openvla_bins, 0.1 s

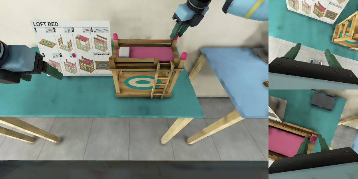R 186 -240 478, -15 34 93, 87 -40 29, 34. L -276 -40 328, -3 21 98, 100 -5 4, 84. Base. Head 0 53. Camera 505, 0 -60 -80

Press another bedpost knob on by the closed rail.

128 124 124 128 128 128 80 128 128 128 128 128 128 194 128 128 128 128 128
